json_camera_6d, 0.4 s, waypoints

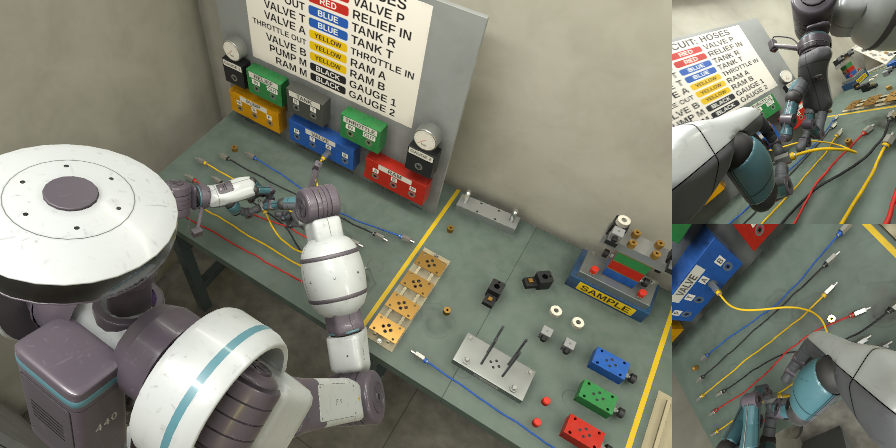R -164 -35 1420, -83 -7 55, 48 40 78, 16, tips 22 33 153, 23 83 155, 9 54 93. L -201 -47 1454, 46 32 83, -76 62 18, 1, tips 24 -45 132, 27 -76 135, 9 -56 78. Base. Camera 2067, 2 -59 -80
{"right": {"position": [-0.164, -0.035, 1.420], "rotation": [0.276, -0.913, 0.300, 0.479, 0.402, 0.780], "gripper": 0.016, "thumb": [0.022, 0.033, 0.153], "index": [0.023, 0.083, 0.155], "middle": [0.009, 0.054, 0.093]}, "left": {"position": [-0.201, -0.047, 1.454], "rotation": [0.453, 0.719, -0.527, -0.765, 0.618, 0.185], "gripper": 0.001, "thumb": [0.024, -0.045, 0.132], "index": [0.027, -0.076, 0.135], "middle": [0.009, -0.056, 0.078]}, "base": [0.000, 0.000, 0.000]}

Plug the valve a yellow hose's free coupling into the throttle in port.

{"right": {"position": [-0.166, -0.035, 1.422], "rotation": [0.282, -0.913, 0.296, 0.477, 0.401, 0.782], "gripper": 0.015, "thumb": [0.022, 0.033, 0.153], "index": [0.023, 0.083, 0.155], "middle": [0.008, 0.054, 0.093]}, "left": {"position": [-0.201, -0.046, 1.452], "rotation": [0.449, 0.718, -0.532, -0.764, 0.617, 0.189], "gripper": 0.000, "thumb": [0.025, -0.052, 0.128], "index": [0.028, -0.067, 0.130], "middle": [0.009, -0.056, 0.078]}, "base": [0.000, -0.001, 0.000]}
